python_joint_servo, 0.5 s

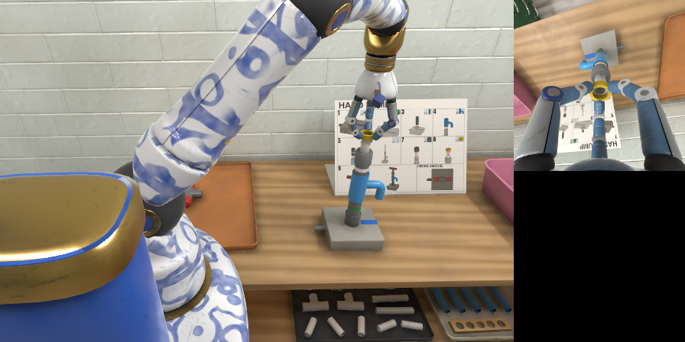R joints 83 39 47 80 -29 71 -79, 378 -425 1076, 3 -3 -100, 71 70 0, 25, tips 0 -19 145, 18 12 146, -18 10 146. Torso joints 581. Base. Camera -340 -145 1442, 84 -3 -54, -4 -100 -1
arm.servo_j([1.441, 0.677, 0.817, 1.393, -0.505, 1.244, -1.372])
arm.gripper.move(0.025)
arm.move_thumb(0.000, -0.019, 0.145)
arm.move_index(0.018, 0.012, 0.146)
arm.move_middle(-0.018, 0.010, 0.146)
torso.move(0.581)
base.move(0.000, 0.000, 0.000)

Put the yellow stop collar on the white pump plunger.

arm.servo_j([1.438, 0.688, 0.808, 1.412, -0.513, 1.215, -1.366])
arm.gripper.move(0.010)
arm.move_thumb(0.000, 0.008, 0.129)
arm.move_index(-0.016, -0.009, 0.119)
arm.move_middle(0.016, -0.009, 0.119)
